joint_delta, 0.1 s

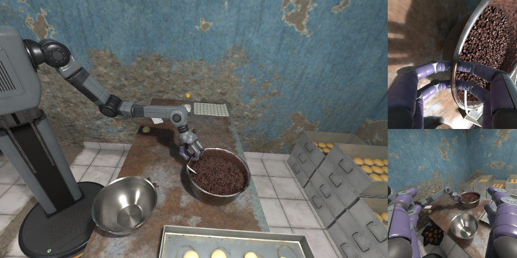R joints 33 28 -2 108 114 -83 61, 616 -75 585, -1 100 -7, 98 -1 -22, 151, tips 22 -87 176, 22 87 176, -22 87 176, -22 -87 176. L joints 3 28 34 79 -145 71 -28, 618 631 108, 49 7 -87, 86 13 50, 4, tips 22 14 157, 22 -9 156, -22 -9 156, -22 16 156. Torso joints 769. Camera 1092 71 827, -55 61 -57, 70 71 8

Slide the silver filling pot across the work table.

L500500500500500500500496t500497497i500505497m500504497r500494497
